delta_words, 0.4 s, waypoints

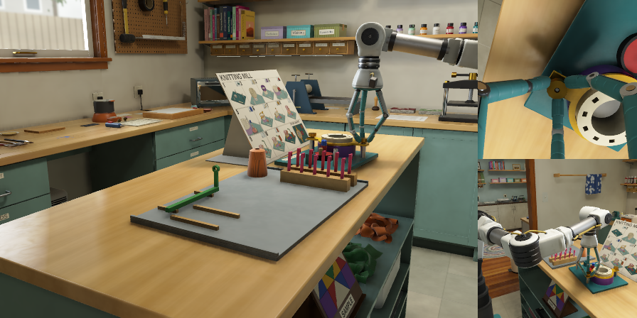R 369 237 1278, -1 100 1, -81 -1 59, 19, tips 0 -15 199, 13 8 199, -14 9 199. Camera 311, 0 23 97, 100 1 0

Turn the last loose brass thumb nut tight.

R up 1 away 1 cw 17 close 16t500516494i481488492m519487492
